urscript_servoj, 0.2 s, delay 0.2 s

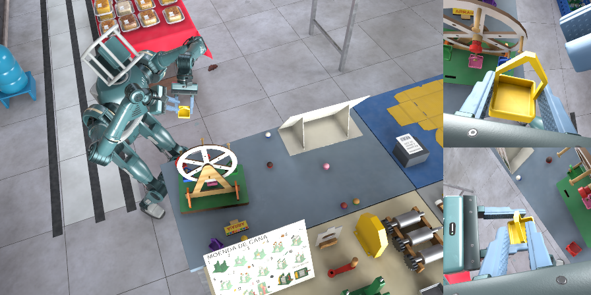R joints 118 42 -64 89 -67 90 48, 451 -125 530, 38 56 -73, 33 -82 -46, 22. L joints 117 15 -76 79 -64 77 12, 451 -84 458, 15 -59 -79, -88 -44 17, 52. Torso joints 336. Base. Camera 1179 -966 1631, -33 51 -79, 90 43 -9
servoj([2.0599, 0.7383, -1.1121, 1.5557, -1.1738, 1.5734, 0.8388]) # right
rq_move(205) # right
servoj([2.0368, 0.2625, -1.3214, 1.3735, -1.1219, 1.3425, 0.2144]) # left
rq_move(135) # left
set_torso([0.336])
set_base([0.000, 0.000, 0.0000])

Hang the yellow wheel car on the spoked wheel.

servoj([2.0620, 0.7378, -1.1116, 1.5530, -1.1730, 1.5762, 0.8387]) # right
servoj([1.9751, 0.3712, -1.3960, 1.6806, -1.3216, 1.0607, 0.3926]) # left
rq_move(144) # left
